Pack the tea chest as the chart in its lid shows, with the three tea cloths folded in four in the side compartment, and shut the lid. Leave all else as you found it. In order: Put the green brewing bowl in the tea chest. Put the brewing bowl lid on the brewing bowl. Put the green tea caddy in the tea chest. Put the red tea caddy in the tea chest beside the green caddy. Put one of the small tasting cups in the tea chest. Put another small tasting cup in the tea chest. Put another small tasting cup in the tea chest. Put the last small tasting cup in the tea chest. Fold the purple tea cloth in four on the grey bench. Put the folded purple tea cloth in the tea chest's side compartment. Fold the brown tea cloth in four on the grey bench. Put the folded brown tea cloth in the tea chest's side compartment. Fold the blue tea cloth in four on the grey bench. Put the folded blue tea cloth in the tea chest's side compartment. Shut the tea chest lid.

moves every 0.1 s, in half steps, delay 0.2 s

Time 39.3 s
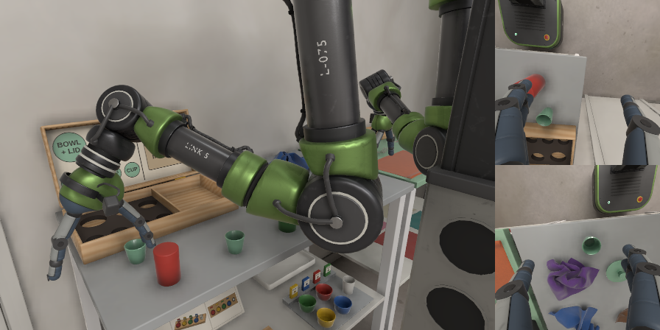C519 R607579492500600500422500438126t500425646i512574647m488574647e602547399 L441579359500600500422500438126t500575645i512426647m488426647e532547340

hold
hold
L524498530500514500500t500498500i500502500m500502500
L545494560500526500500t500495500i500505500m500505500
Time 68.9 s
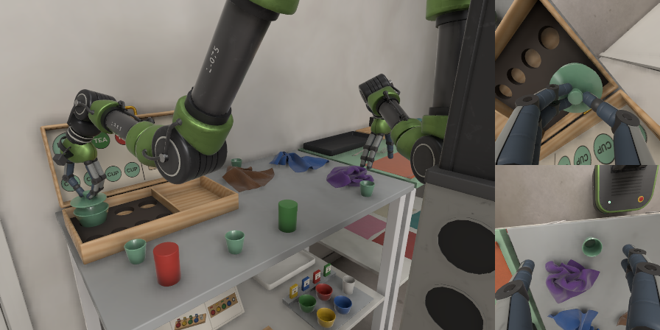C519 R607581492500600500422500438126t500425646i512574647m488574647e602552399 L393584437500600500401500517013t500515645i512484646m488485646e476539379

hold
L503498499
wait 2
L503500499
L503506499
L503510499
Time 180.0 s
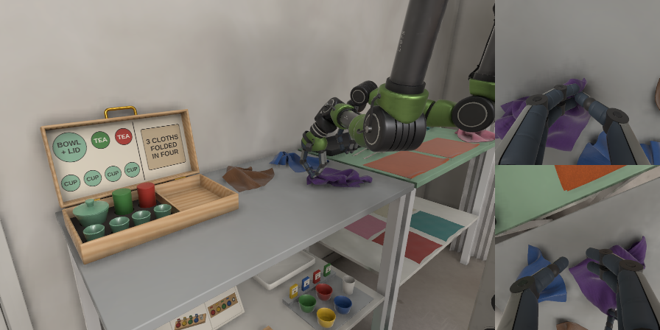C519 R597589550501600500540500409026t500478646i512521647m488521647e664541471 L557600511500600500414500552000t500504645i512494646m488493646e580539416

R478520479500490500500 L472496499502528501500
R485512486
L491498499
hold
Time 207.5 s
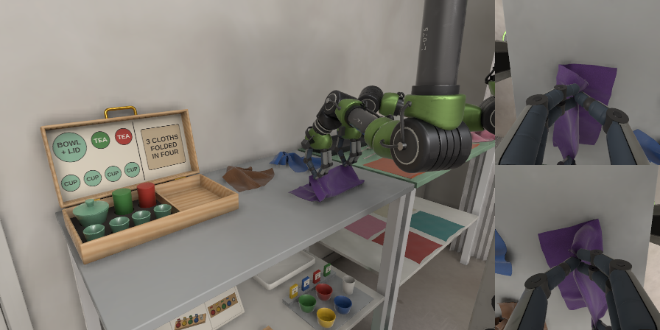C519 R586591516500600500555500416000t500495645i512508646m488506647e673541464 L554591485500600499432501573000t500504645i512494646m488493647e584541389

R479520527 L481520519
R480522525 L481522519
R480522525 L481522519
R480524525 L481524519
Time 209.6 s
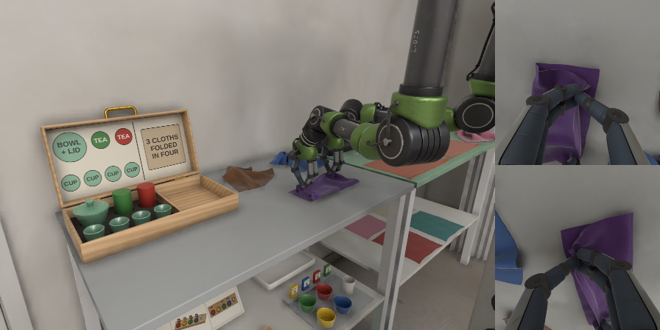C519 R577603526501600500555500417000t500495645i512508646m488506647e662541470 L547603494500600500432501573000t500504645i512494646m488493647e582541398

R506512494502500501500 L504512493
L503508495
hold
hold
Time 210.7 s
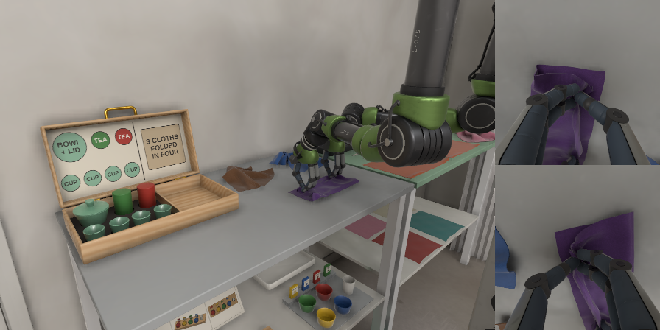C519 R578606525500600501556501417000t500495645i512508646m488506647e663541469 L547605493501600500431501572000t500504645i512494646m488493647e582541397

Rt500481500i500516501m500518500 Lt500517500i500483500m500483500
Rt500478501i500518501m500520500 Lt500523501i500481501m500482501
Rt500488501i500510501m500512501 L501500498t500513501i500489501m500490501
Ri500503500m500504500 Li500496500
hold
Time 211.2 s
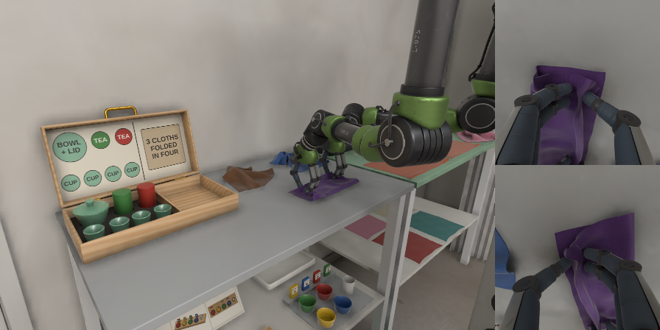C519 R578606525500600501556500417024t500479645i512521646m488520646e663541469 L547606493500600499431501572022t500519645i512480646m488480646e582541397

Rt500501500
Lt500499500m500501500
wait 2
R503490499 L501490498502500501500
R503482499 L501482498
R503474499 L501474498
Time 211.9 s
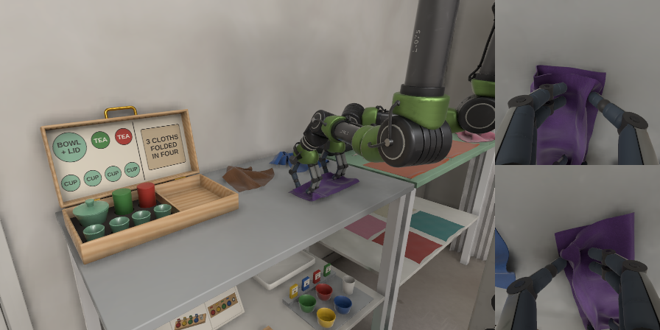C519 R578606525500600501556500417032t500475645i512524646m488524646e663541469 L547606493500600500431501572031t500525645i512476646m488476647e582541397

R503472499 L501472498
R503472499 L499472497
R503472499 L499472497
R503474499 L499472497
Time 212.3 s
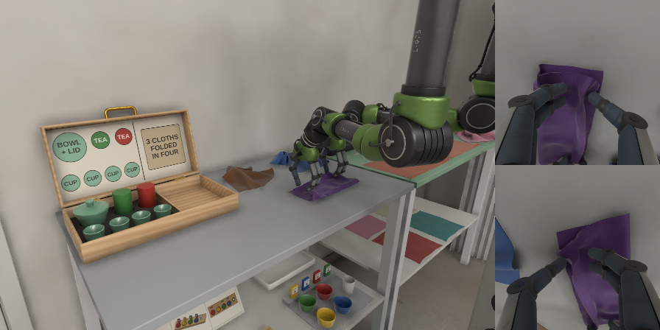C519 R578603525500600501556501417032t500475645i512524646m488524646e664541469 L547603493500600500431500572031t500525645i512476646m488476647e583541397

R504474500498502499500 L499474497
R504474500 L499472497
R503474499 L501474498
R501480498 L501480498
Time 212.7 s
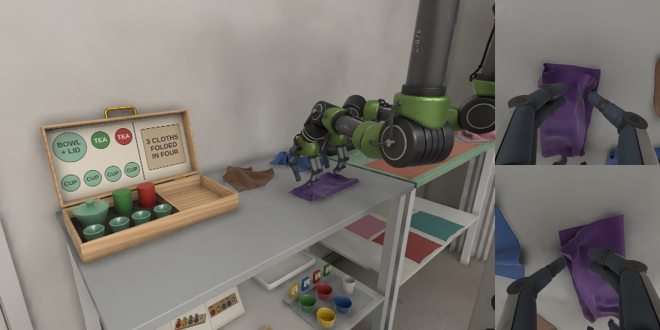C519 R579598525500600501555500417032t500475645i512524646m488524646e664541468 L547598493500600500431500572031t500525645i512476646m488476647e583541396

R501488498
hold
hold
hold
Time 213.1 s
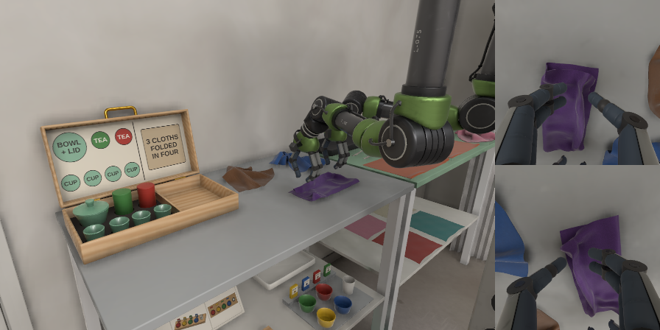C519 R579595525501600500555500416032t500475645i512524646m488524646e664541469 L547595492500600500431500572031t500525645i512476646m488476647e583541396

R500500507t500503500i500497500m500496500 L493502503t500496500i500503500m500505499
R497502517502498501500t500504500i500496500m500495500 L486504508501502503500t500495500i500504500
R494504525t500504500 L478504512i500504500m500505500
R495506527500496500500t500504500i500496500m500496500 L477506514t500499500i500501500m500500501
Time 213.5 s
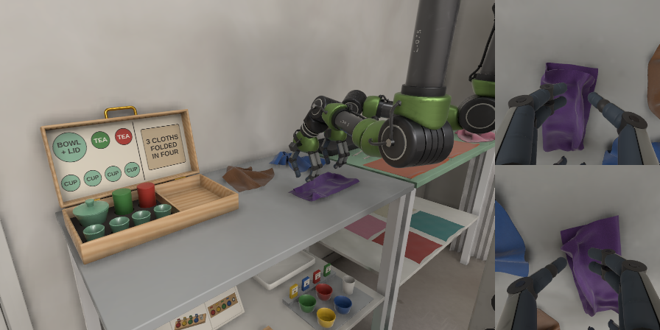C519 R579595526501600500555500416029t500476645i512523646m488523646e664541469 L546595493500600500431500572028t500523645i512477646m488478647e583541396

R495506527i500499500m500498500 L476504516500502500500t500496498i500503499m500503499
R495506527500496500500t500508497i500494498m500494498 L475506513t500499500i500502500m500501500
R495506527t500501500i500499500m500499500 L475506513500502500500t500496499m500504499
R495506527t500505498i500496499m500495499 L475504513t500493498i500505499m500506498
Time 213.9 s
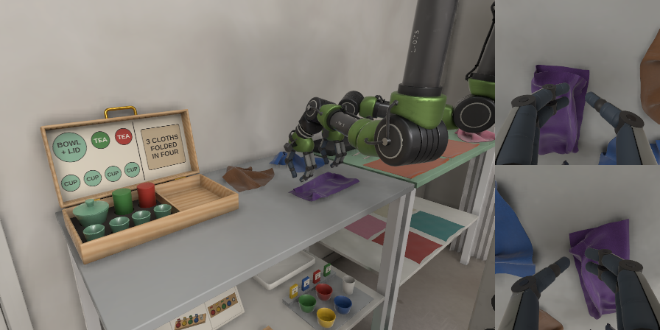C519 R578596530501600500556500417021t500481645i512519646m488519646e661541470 L542596495499600500432499573021t500519645i512480646m488481646e582541399

R495504527501498503500t500498501i500502501m500501501 L475504513500502500500t500490496i500507497m500509497
R495504527501496503500t500497501i500501501m500502501 L475506513t500502502i500500501m500498501
R495504527m500503501 L477506514500502500500t500506503
R495506527t500498501 L477506514i500496502
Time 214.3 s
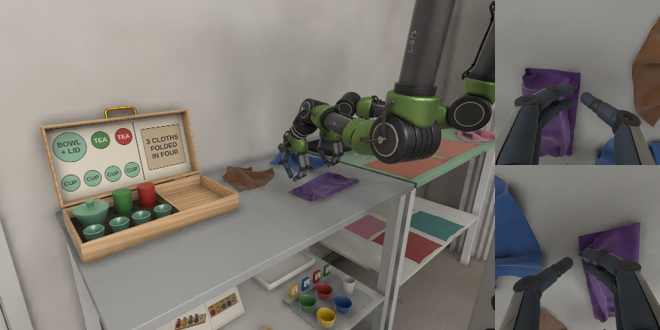C519 R577597535500600500557500418015t500484644i512517646m488515646e659540472 L538597497500600500433500574007t500512642i512486644m488488644e580541403

R493508526500498500500 L478508512500502500500
R493512522500498500500 L478510512t500501500m500499500
R496516518 L482514510
R495520516 L488520509
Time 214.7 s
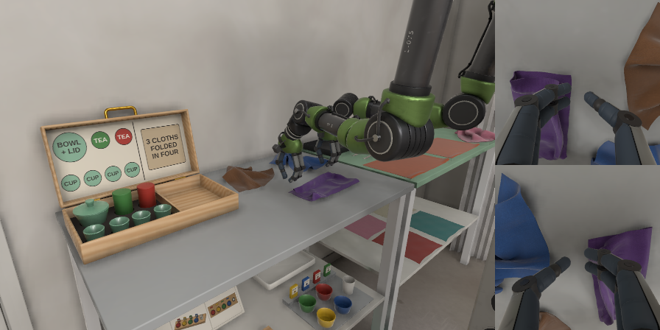C519 R575599539500600500559500419020t500481645i512518646m488518647e657540475 L534599500500600500433500575019t500519646i512482647m488482647e579541406

R495522511 L490524508
R496524507 L493526507
R499524502 L496524502
R503524495 L502522497
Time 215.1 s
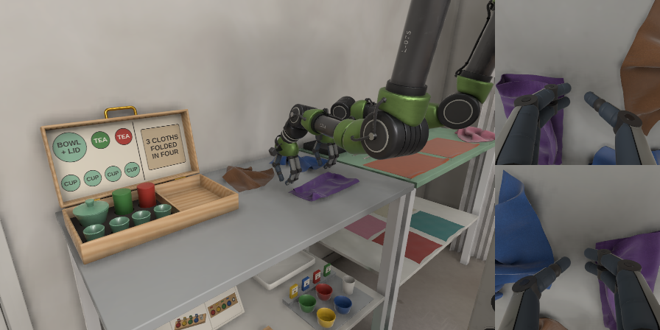C519 R575602542500600500559500419020t500481645i512518646m488518647e655539476 L532602502500600500434500575019t500519646i512482646m488482647e578540409

R510518487 L507518488
R516512482 L513512482
R519506477 L517506480
R520502475 L517502480
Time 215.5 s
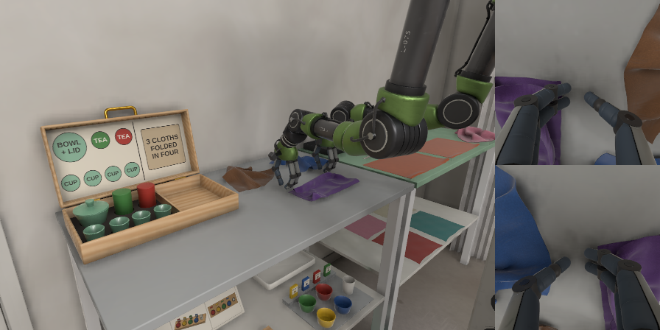C519 R575606542500600500559500419020t500481645i512518646m488518647e655539477 L532606501500600500434500575019t500519646i512482646m488482647e577540409

R520500475 L518502478
R522502476 L518502478
R522500476 L517500480
R521500478 L518500478
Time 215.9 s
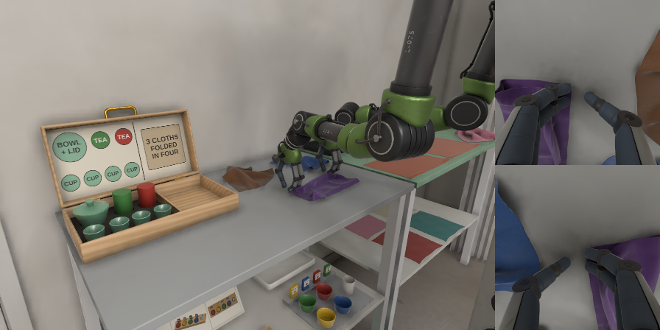C519 R578606537500600500559500419020t500481645i512518646m488518647e659540473 L535606498500600500434500575019t500519646i512482646m488482647e579541405

R522500476 L518500478
R519498477 L518498478
R520498475 L518498478
R519498477 L517498480
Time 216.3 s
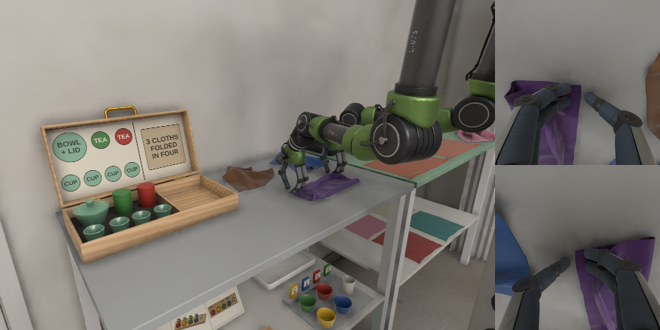C519 R581606534499600500559500419020t500481645i512518646m488518647e662541471 L537607495500600500434500575019t500519646i512482646m488482647e581541402

R512500484
R504500493 L503500495
hold
hold
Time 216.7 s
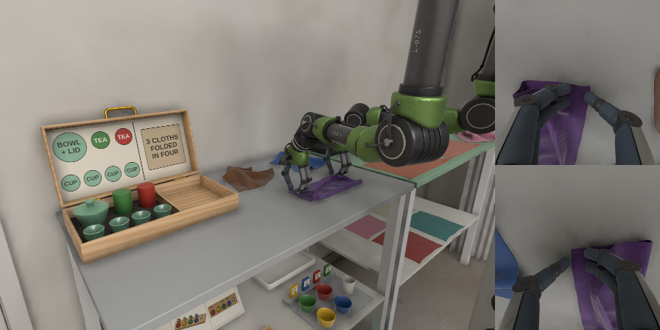C519 R584606531500600500559500419020t500481645i512518646m488518647e665541468 L540606492500600500434500575019t500519646i512482646m488482647e582541399

R499498502
hold
hold
hold
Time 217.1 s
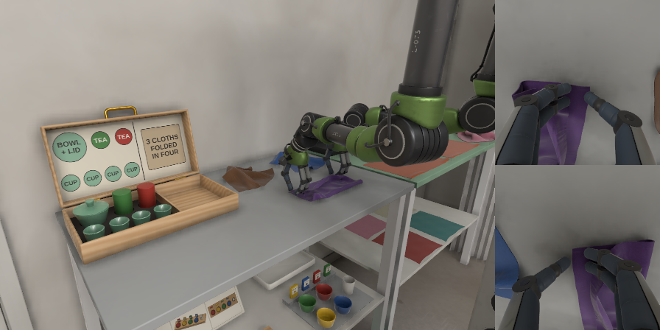C519 R583606531500600500559500419020t500481645i512518646m488518647e665541469 L539607492500600500434500575019t500519646i512482646m488482647e582541399

R507500493 L504498498
R512500489500498500500 L505498496
R518500483 L506498494
R518498483 L506498494502502501500
hold
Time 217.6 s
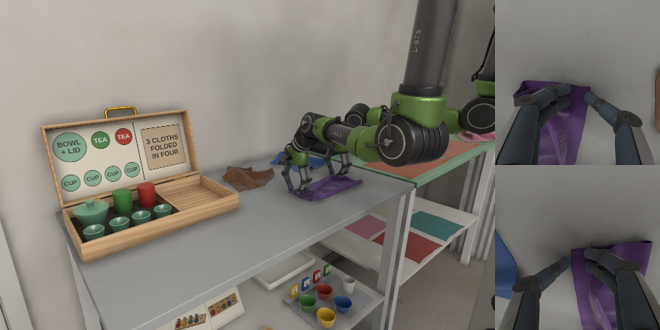C519 R584607531500600500560500420020t500481645i512518646m488518647e666541468 L540607492500600500434500575019t500519646i512482646m488482647e582541399

hold
R502500497 L501498498500500500500
hold
R501500498
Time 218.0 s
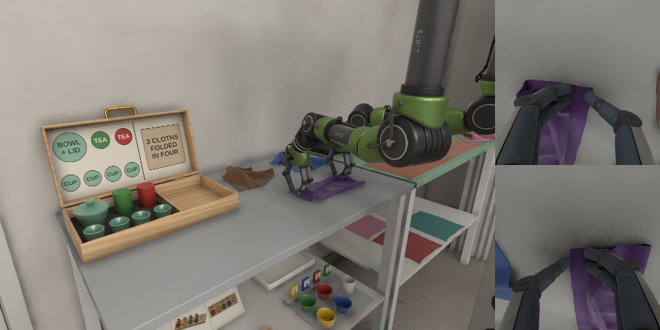C519 R586606529500600500560500420020t500481645i512518646m488518647e668541467 L540606492499600500434499575019t500519646i512482646m488482647e582541398

hold
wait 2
R501500498 L501500498
R501502498 L501502498
R501504498 L501504498
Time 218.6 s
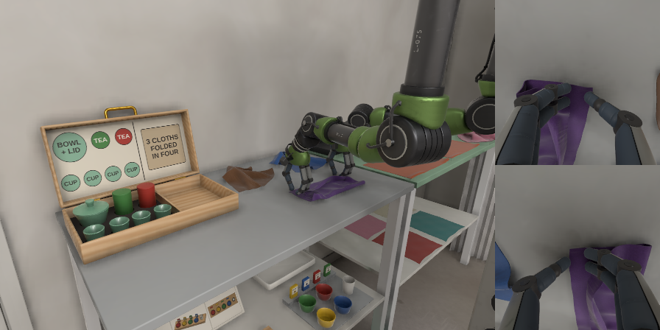C519 R586607529500600500560500420020t500481645i512518646m488518647e668541466 L540606492499600500434500575019t500519646i512482646m488482647e582541398

R501504498
R501504498 L500504500
R501504498
L501502498
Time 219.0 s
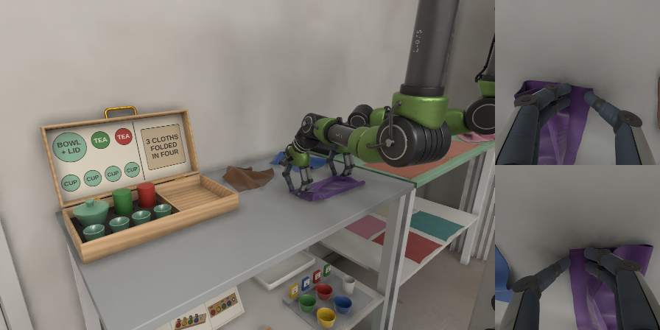C519 R586607529500600500560500420020t500481645i512518646m488518647e668541467 L540607492499600500434500575019t500519646i512482646m488482647e582541398

R503504499 L501502498
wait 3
Li500489501m500489501
Li500487502m500487502
Ri500500501 Li500487501m500487501
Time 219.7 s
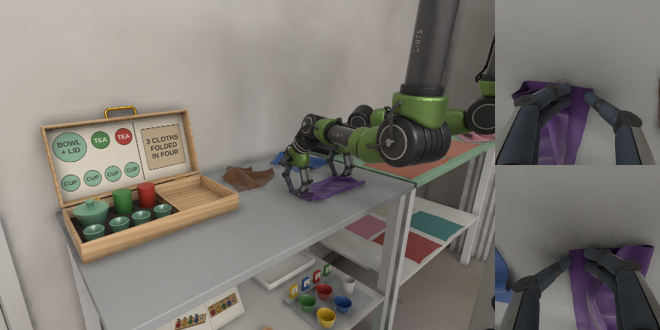C519 R586608529500600500560500420020t500481645i512518646m488518646e668541467 L540608492499600500434499575019t500519646i512482646m488482646e582541398

Li500487501m500487501
Li500487500m500487500
Li500487500m500487500
Li500487499m500487499
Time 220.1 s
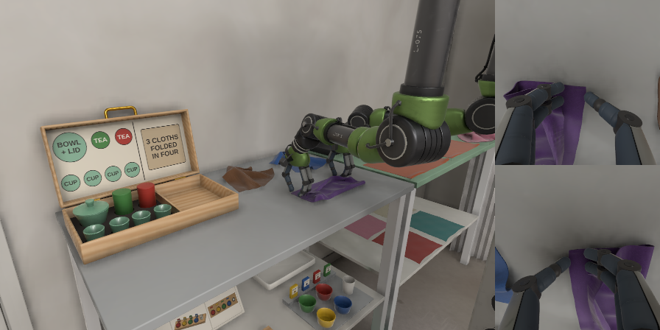C519 R586608529500600500560500420020t500481645i512518646m488518646e668541467 L540607492499600500434500575031t500519645i512471647m488471647e582541398

Lm500490499
hold
Lm500496500
Li500498500
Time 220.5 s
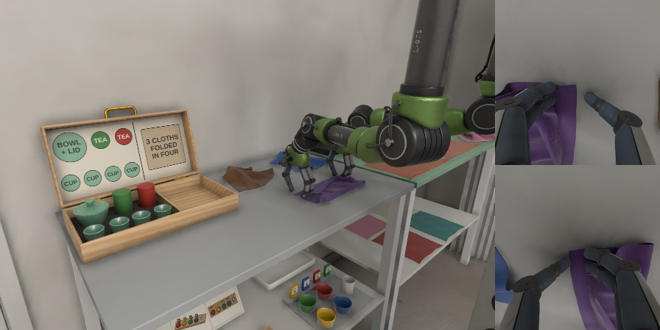C519 R586608529500600500560500420020t500481645i512518646m488518646e668541467 L540607492500600500434500575044t500519645i512457647m488458647e582541398

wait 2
Ri500511500m500511500
Ri500513501m500513501
Ri500513501m500513501
Ri500515501m500514501
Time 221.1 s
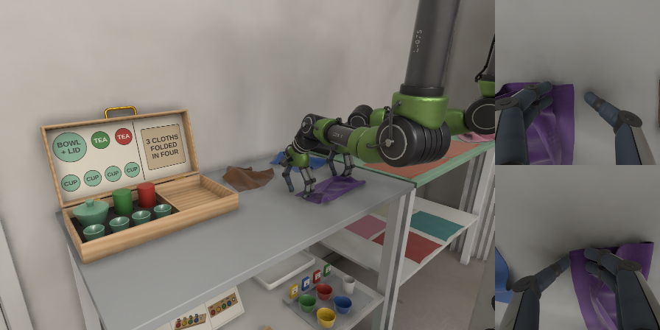C519 R586608529500600500560500420022t500481645i512520646m488521646e668541467 L540608492500600500434500575046t500519645i512455646m488455647e582541398

Ri500515501m500514501
Ri500515500m500514500
R502504497i500514500m500514500
hold
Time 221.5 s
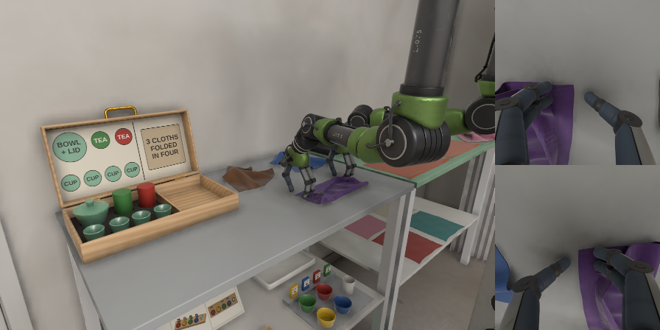C519 R586607529500600500560500420036t500481645i512534647m488534647e668541467 L540608492500600500434500575047t500519645i512455646m488455647e582541398

hold
hold
hold
R504498498t500504500i500495500m500496500 L501494498t500497500i500504500m500504500
R505492496503500499500i500488500m500488500 L501490498i500512500m500512500
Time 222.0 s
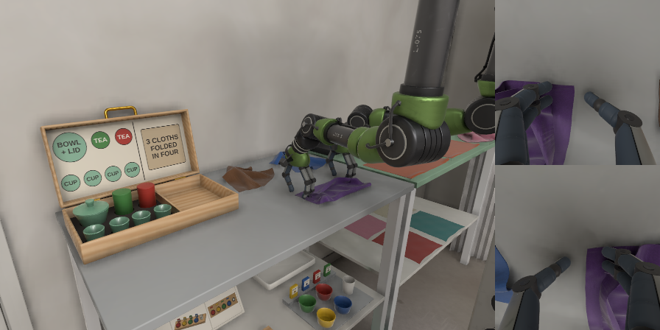C519 R586608529500600500560500420046t500481645i512544646m488544647e668541467 L540608492500600500434500575047t500519645i512455646m488455647e582541398

R505488496t500503500i500488500 L501486498i500512500
R505484496i500488500m500488500 L504484498i500512500m500512500
R506486494498502499500i500488500m500488500 L505484496501500498500i500512500m500512500
R508490491i500488500m500488500 L506488494499500497500i500512500m500512500
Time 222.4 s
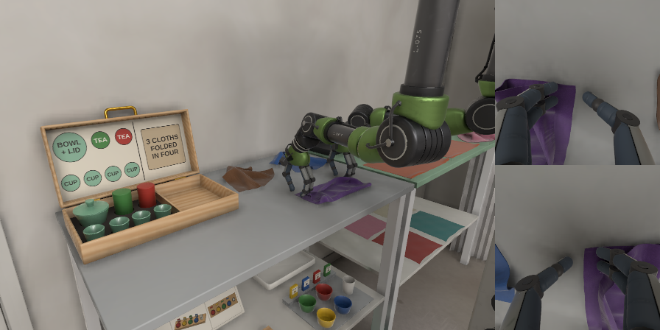C519 R586607529500600500560500420033t500485645i512534646m488535647e668541466 L540606492500600500434500575034t500516645i512464647m488465647e582541398

R509494489497502498500i500488500m500488500 L505494492498500496500i500512500m500512500
R510496487498500496500i500488500m500488500 L505496492495500497500i500512500m500512500
R512498489496500495500t500506498i500498499m500497499 L508498491495500497500t500497499i500501499m500501499
R513498487t500500501i500498500m500497500 L508498491495500497500t500490496i500505498m500505498
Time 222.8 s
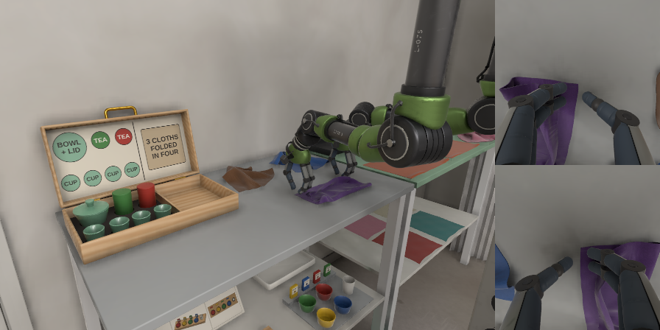C519 R588605527501600499559499419018t500485645i512519647m488520647e669541466 L541605490501600499434502575019t500516645i512479647m488479647e583541397

R513500487495500497500t500503499i500498499m500497499 L508498491t500499500i500502500m500502500
R513500487t500507497i500492498m500491498 L508500491497500498500t500495498i500507499m500507499
R513498487497500498500t500499500i500499500m500499500 L509500489497500498500t500492496i500510497m500511497
R510498487497500498500t500504499i500498500m500498499 L508500491496500495500t500504502i500501501m500501501
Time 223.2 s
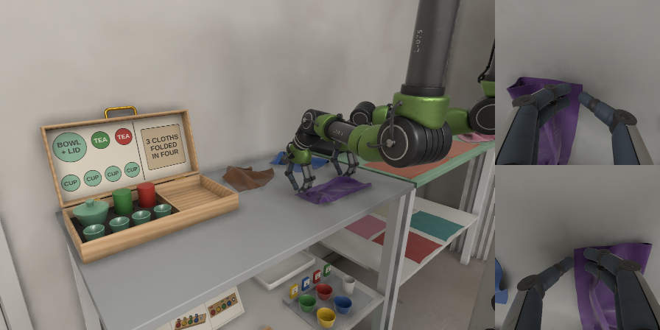C519 R589605526503600497559496420013t500487645i512517646m488517646e670541465 L542605489503600497434504575011t500511644i512482646m488483646e582541397

R508498491t500494502i500501501m500501501 L505498492t500503501i500499500m500500501
Ri500500501 Lt500509503i500497502m500497502
Lt500505502
L501500498i500500501
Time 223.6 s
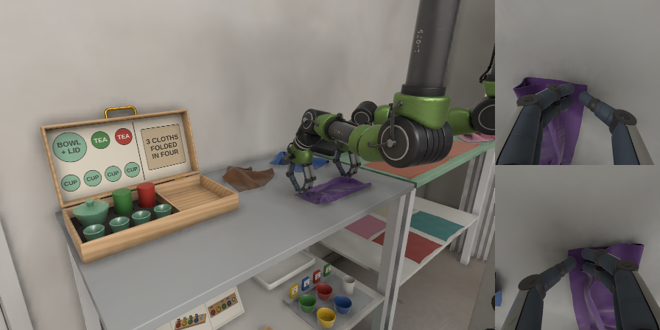C519 R591605524504600495559494420010t500487645i512515646m488514646e671541465 L543605488505600495434507575009t500512644i512486645m488487646e583541397

hold
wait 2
R501504498 L501504498
R498508499498500499500 L501508498499500502500
R498510499 L501512498
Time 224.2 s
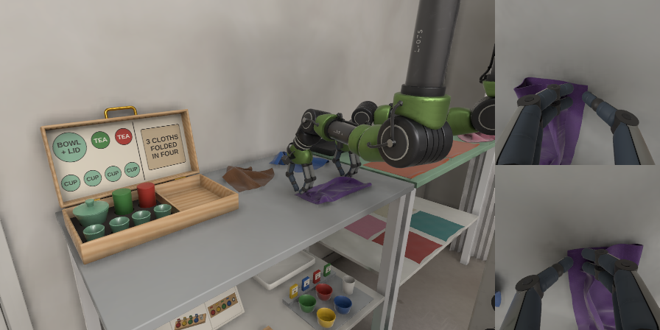C519 R591605524504600495559494420012t500485645i512515646m488514646e671541465 L543605488505600495434507575012t500516646i512485646m488486646e583541397

R498510499 L501512498499498502500
R500508500
L501504498
hold
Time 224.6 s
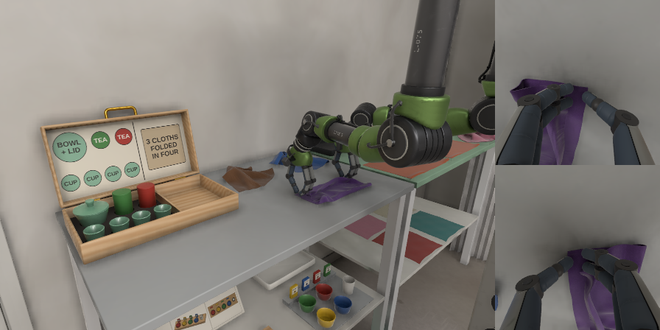C519 R591607524505600494559493420012t500485645i512515646m488514646e670541465 L543607488504600494434507575012t500516646i512485646m488486646e582541397

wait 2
R501500498 L501500498
R501502498 L501502498
R501506498 L501504498
R501508498 Lt500500499
R502508497t500499501
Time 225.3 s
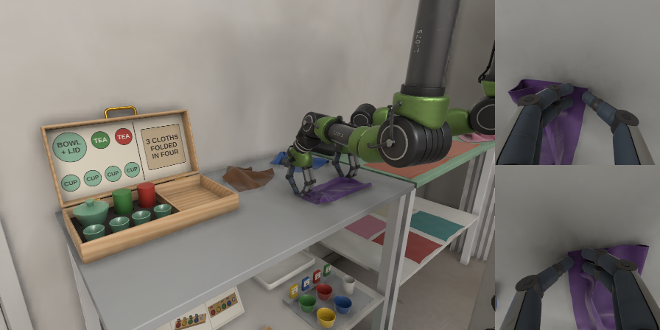C519 R591607524505600494559493420012t500485645i512515646m488514646e670541465 L543607488504600494433507574012t500515646i512485646m488486646e582541397

L501504498
R502506497
hold
Rt500497501
Rt500497502 Lt500498499i500503499m500502499
Lt500496499i500504499m500504499
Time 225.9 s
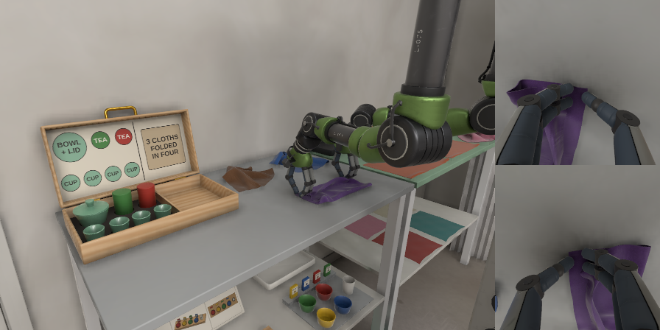C519 R590607524504600495559493420011t500486645i512515646m488514646e670541465 L543608488504600494433507574011t500515644i512486646m488487646e582541398

Rt500496502
L501502498
hold
Rt500495502 Lt500501501
Rt500501501i500496500m500497500 Lt500500501i500501500
R502506497t500503501i500495500m500496500 Lt500493498i500507498m500506498
R502504497t500504500m500496500 L501504498t500485493i500513495m500512495
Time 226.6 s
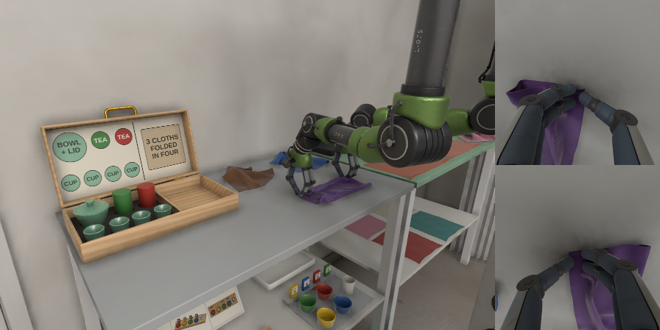C519 R590607524504600495559493420011t500486645i512515646m488514646e670541465 L543608488504600494433507574004t500511643i512489646m488490645e582541398

Rt500504500i500495500m500496500 Lt500482490i500515493m500515493
Rt500504500i500495500m500496500 Lt500486492i500513494m500512495
R505504496t500504500i500495500m500496500 L503500499t500489494
Rt500503501i500495500m500495500 L503502499
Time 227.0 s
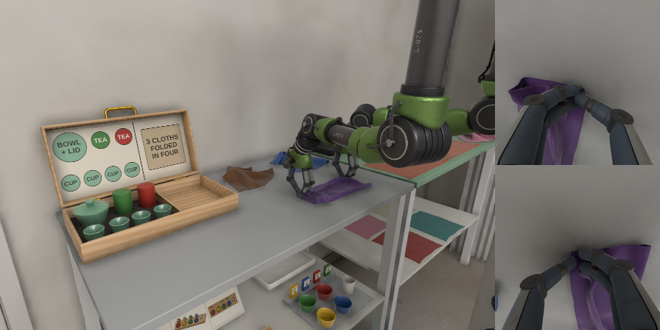C519 R590607524504600495559493420001t500491645i512509647m488510646e670541465 L543608488504600494433507574000t500502640i512496643m488497643e582541398

Rt500503501i500495500m500495500 Lm500510496
R502506497t500504501i500495500m500495500 L501502498
Rt500505500i500495500m500495500 L501504498
Rt500505498i500495498m500495498
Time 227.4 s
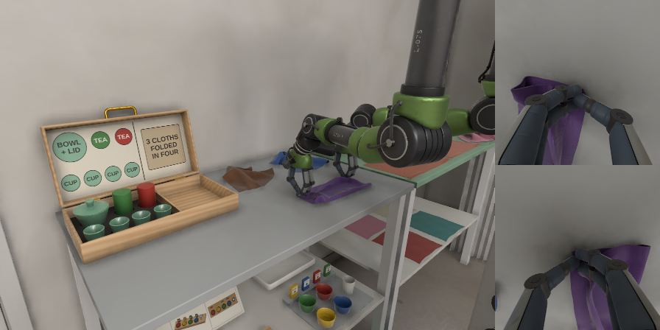C519 R590607524504600495559493420000t500494645i512505647m488506647e670541465 L543609488504600494433507574000t500502640i512497643m488498643e582541398

R504506498t500514492i500487493m500488494
Rt500522487i500480490m500481490
Rt500523486i500479489m500481490
Ri500481490
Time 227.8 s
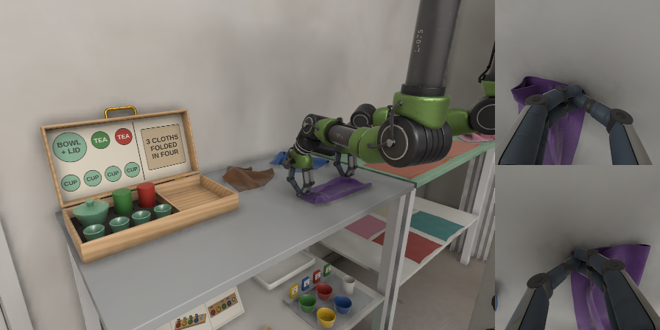C519 R590607524504600495559493420000t500496645i512504647m488504647e670541465 L543609488504600494433507574000t500502640i512497643m488498643e582541398

R501504498
hold
L501506498
hold
R501506498 L501504498
hold
R501504498
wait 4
R500496500502500501500 L500494500502500501500
R499486502 L500484500503500502500
R499476502503500502500 L499474502
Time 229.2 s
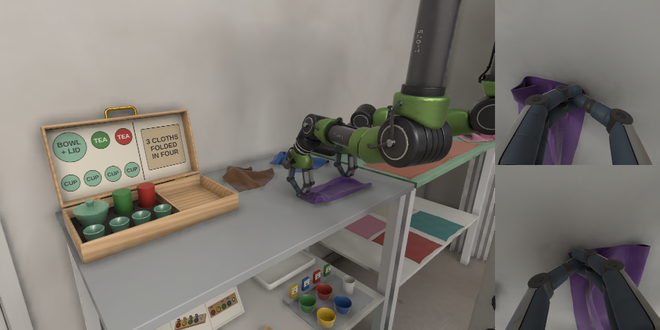C519 R591608524505600495559493420000t500499644i512501646m488502646e670541465 L543608488504600494433507574000t500502640i512497643m488498643e582541397

R497468501505500503500 L501466503505502503500t500489495
R497466501 L502464501
R497466501504500505500 L501464498504502505500t500489494m500510495
R498468503t500496502i500502501m500502501 L500466500t500488494i500510496
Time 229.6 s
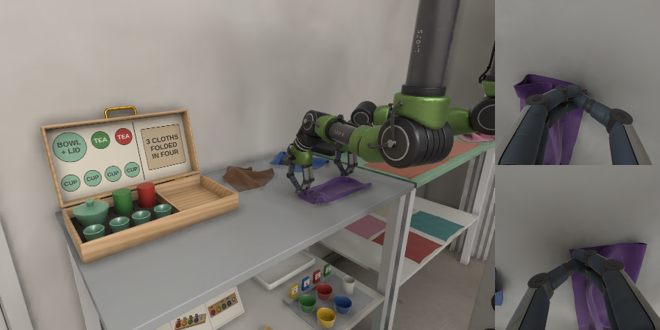C519 R590604524503600497559495420000t500499644i512501646m488502646e671541465 L543604488503600497434504575000t500502641i512497643m488498643e583541396

R498470503504500505500i500503501 L499468502504500505500t500506505i500496504m500497503
R499478502t500496501i500502500m500502500 L499476502503500502500t500505505i500498503m500498503
Lt500503504i500499502
R501494498 Lt500498499i500503499m500503499
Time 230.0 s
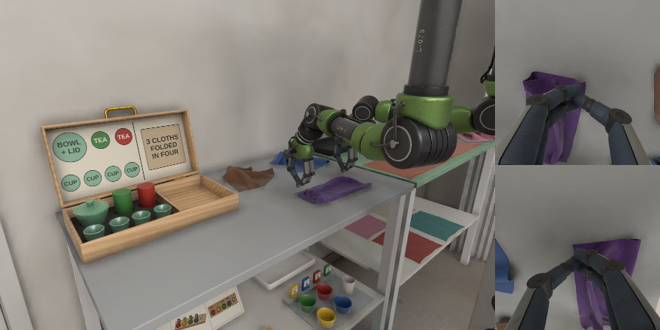C519 R589599525501600498559498419000t500496646i512504647m488504647e671541464 L543599489500600498434501575000t500504643i512496645m488496645e583541395

Rt500501500m500499500 Lt500487493i500511495m500511495
Rt500501500i500499500m500499500 Lt500482490i500515493m500515493
Lt500490495i500509496m500509496
R501500498 Lt500498499i500503499m500503499
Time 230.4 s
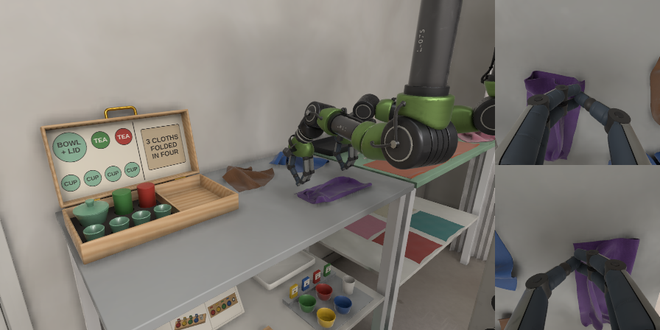C519 R589598525501600499559499419000t500496645i512504647m488504647e672541464 L542598489500600499434501575000t500502643i512498645m488498645e583541395

Rt500499500i500500499m500500499 Lt500502501i500500501m500499500
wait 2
Rt500501500i500499500m500499500 Li500501499
Rt500501499i500499499m500498499
hold
Ri500499500m500499500
Ri500498500m500498500
hold
R495498490t500496501i500503500m500503500 L496498495t500505501i500496501m500496501
R488498478t500487501i500513500m500513500 L492496490500498500500t500515501i500486501m500486501
